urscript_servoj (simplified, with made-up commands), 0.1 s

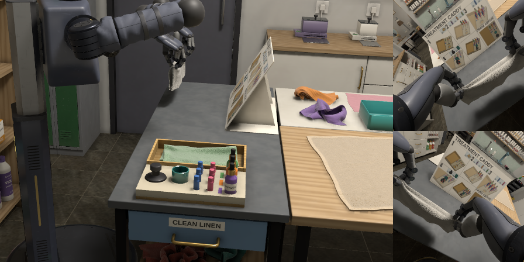R joints 105 8 -97 116 70 -100 133, 432 37 178, 5 10 -99, 91 -41 0, 4, tips 16 40 123, 23 58 125, 6 60 124, -10 43 56, -22 42 51. L joints 44 39 -21 112 64 -93 8, 525 196 176, -4 -9 -100, -82 57 -2, 4, tips 16 -41 122, 23 -60 125, 7 -59 124, -11 -43 56, -22 -42 51. Torso joints 705. Base. Camera -171 -1791 689, 34 86 -38, 94 -35 4
right: servoj([1.8267, 0.1376, -1.6996, 2.0325, 1.2133, -1.7420, 2.3272])
right: rq_move(246)
right: set_thumb([0.016, 0.040, 0.123])
right: set_index([0.023, 0.058, 0.125])
right: set_middle([0.006, 0.060, 0.124])
right: set_ring([-0.010, 0.043, 0.056])
right: set_little([-0.022, 0.042, 0.051])
left: servoj([0.7638, 0.6824, -0.3627, 1.9560, 1.1154, -1.6242, 0.1455])
left: rq_move(245)
left: set_thumb([0.016, -0.041, 0.122])
left: set_index([0.023, -0.060, 0.125])
left: set_middle([0.007, -0.059, 0.124])
left: set_ring([-0.011, -0.043, 0.056])
left: set_little([-0.022, -0.042, 0.051])
set_torso([0.705])
set_base([0.000, 0.000, 0.0000])

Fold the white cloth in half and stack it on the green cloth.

right: servoj([1.8265, 0.1440, -1.7001, 2.0376, 1.2121, -1.7412, 2.3268])
right: rq_move(255)
right: set_thumb([0.018, 0.056, 0.116])
right: set_index([0.022, 0.049, 0.122])
right: set_middle([0.005, 0.052, 0.121])
right: set_little([-0.021, 0.041, 0.052])
left: servoj([0.7692, 0.6791, -0.3662, 1.9536, 1.1132, -1.6268, 0.1471])
left: rq_move(255)
left: set_thumb([0.018, -0.054, 0.116])
left: set_index([0.022, -0.051, 0.122])
left: set_middle([0.006, -0.052, 0.121])
left: set_little([-0.021, -0.042, 0.052])
set_base([0.000, 0.000, -0.0804])
